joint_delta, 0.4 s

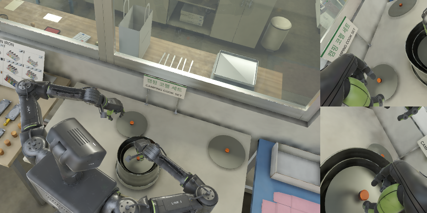R joints 79 45 -90 128 60 -57 34, 379 -46 160, 0 -1 -100, 57 82 0, 20, tips 15 22 124, 15 71 125, 7 43 74, -10 40 66, -21 39 60. L joints 94 58 -86 125 72 -65 41, 442 151 253, -1 -1 -100, -87 50 0, 21, tips 15 -22 124, 15 -71 125, 6 -44 74, -10 -40 66, -21 -39 59. Torso joints 452. Base. Camera -200 -408 1441, 56 27 -78, 55 -83 9

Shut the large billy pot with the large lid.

R554501527509572471496501t500500500i500500500m500500500r500500500l500500499 L499500499500498501501500t500500500i500500500m500501499r500500500l500500500 T501 B500500500
